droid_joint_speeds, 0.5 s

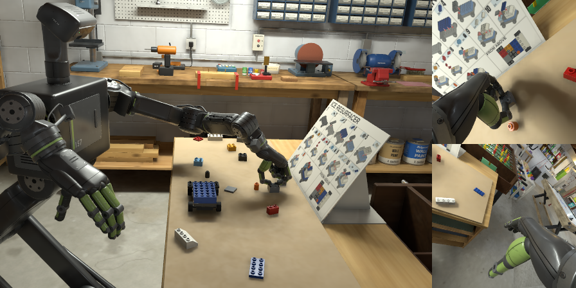R joints 95 100 -67 123 -90 79 -156, 356 -421 187, 0 0 -100, 100 0 0, 96, tips 15 -12 123, 21 106 124, 4 106 125, -13 107 122, -28 104 102. L joints 69 27 -61 78 35 -84 58, 641 183 28, 0 1 -100, -96 -30 0, 8, tips 18 -30 106, 18 -62 108, 6 -44 69, -10 -40 61, -21 -40 54. Torso joints 322. Base. Camera 710 -975 563, -21 92 -33, 97 24 5

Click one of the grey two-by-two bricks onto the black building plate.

[0.00, 0.00, 0.00, 0.00, 0.00, 0.00, 0.00, 0.00, 0.000, 0.000, 0.000, 0.000, 0.000, 0.000, 0.000, 0.000, 0.000, 0.000, 0.000, 0.000, 0.000, 0.000, 0.000, 0.09, 0.00, 0.05, 0.04, 0.05, -0.13, -0.03, 0.95, 0.000, 0.000, 0.000, 0.000, 0.000, 0.000, 0.000, -0.002, -0.005, 0.000, -0.002, -0.004, -0.001, -0.002, -0.003, 0.000, 0.000, 0.000, 0.000]
